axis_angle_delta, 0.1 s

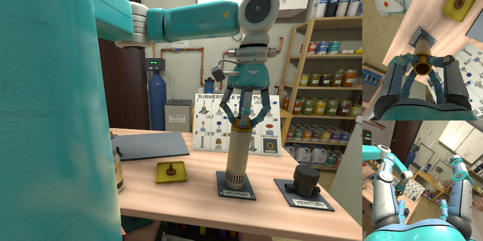R 370 15 598, 31 95 -7, 91 -32 -25, 126, tips 0 -73 123, 72 0 123, 0 72 123, -72 0 123. L 422 302 191, -1 0 -100, -68 73 1, 29, tips 0 20 122, 20 0 123, 0 -23 123, -22 0 123. Base. Head 60 19. Camera 124 81 308, 48 82 -33, 86 -51 0

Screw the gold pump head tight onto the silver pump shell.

right position: 0.0 0.0 0.0
left position: 0.0 -0.1 0.1; rotation: 0.32 0.03 0.95 0.2; gripper: 1.4; thumb: 0.0 -1.4 -0.8; index: -2.3 -0.1 -1.2; middle: 0.0 2.2 -1.1; ring: 2.2 -0.1 -1.1
